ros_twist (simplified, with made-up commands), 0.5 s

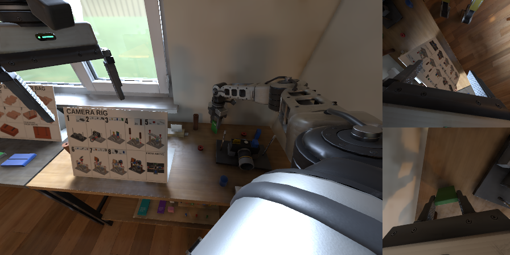R 455 -531 62, 0 0 -100, -97 25 0, 49. L 401 -40 410, 0 0 -100, 0 100 0, 110. Base. Head -40 41. Camera 104 -54 537, 58 -48 -66, -64 -76 0

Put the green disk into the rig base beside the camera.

right_twist: {linear: {x: -0.043, y: -0.026, z: 0.084}, angular: {x: 0.00, y: -0.02, z: 0.25}}
right_gripper: {position: 0.045}
left_twist: {linear: {x: 0.000, y: 0.000, z: 0.000}, angular: {x: 0.00, y: 0.00, z: 0.00}}
left_gripper: {position: 0.110}
cmd_vel: {linear: {x: 0.000, y: 0.000}, angular: {z: 0.000}}
head: {pan: 0.00, tilt: 0.00}
